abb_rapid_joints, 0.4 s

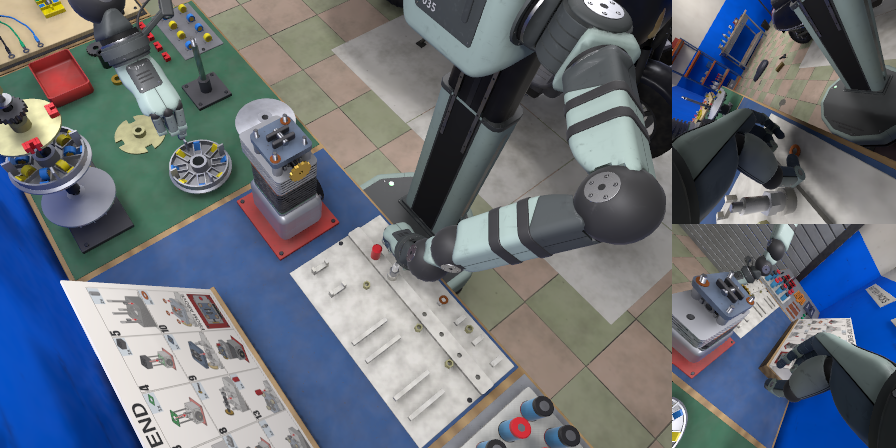R joints 116 11 33 50 -6 -68 -78, 615 -77 295, -1 0 -100, 0 100 0, 11, tips 13 23 105, 13 56 106, 5 37 63, -8 33 56. L joints 100 49 33 106 21 -26 -146, 346 214 10, 0 1 -100, 34 94 0, 16, tips 14 -20 91, 14 -60 91, 5 -37 62, -8 -34 56. Torso joints 826. Base. Camera 723 452 880, -31 -37 -88, -80 59 4
T_ROB_R: MoveAbsJ [116.4,10.8,33.4,49.9,-6.1,-67.7,-78.4], vmax, fine, tool0;
T_ROB_R: g_MoveTo 10.6;
T_ROB_R: Set_thumb [12.8,23.0,104.5];
T_ROB_R: Set_index [12.6,55.7,105.8];
T_ROB_R: Set_middle [5.3,36.6,62.7];
T_ROB_R: Set_ring [-8.4,33.4,55.9];
T_ROB_L: MoveAbsJ [100.4,49.2,32.9,106.0,20.8,-25.7,-145.7], vmax, fine, tool0;
T_ROB_L: g_MoveTo 16.1;
T_ROB_L: Set_thumb [14.1,-19.6,90.6];
T_ROB_L: Set_index [14.1,-60.0,91.4];
T_ROB_L: Set_middle [5.2,-36.6,61.9];
T_ROB_L: Set_ring [-8.4,-33.6,55.6];
Set_torso [826.3];
Set_base [0.0,0.0,0.0];

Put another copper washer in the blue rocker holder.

T_ROB_R: MoveAbsJ [116.2,10.7,33.5,49.6,-6.1,-67.8,-78.4], vmax, fine, tool0;
T_ROB_R: g_MoveTo 10.4;
T_ROB_R: Set_thumb [12.9,22.7,104.9];
T_ROB_R: Set_index [12.4,55.8,105.8];
T_ROB_R: Set_middle [5.3,37.4,62.2];
T_ROB_R: Set_ring [-8.4,33.4,55.3];
T_ROB_L: MoveAbsJ [97.4,48.0,32.8,104.0,18.8,-25.3,-146.3], vmax, fine, tool0;
T_ROB_L: g_MoveTo 16.4;
T_ROB_L: Set_thumb [14.3,-19.7,90.6];
T_ROB_L: Set_index [14.1,-60.1,91.3];
T_ROB_L: Set_middle [5.2,-36.6,62.0];
T_ROB_L: Set_ring [-8.4,-33.5,55.0];
Set_base [0.0,-0.2,0.0];
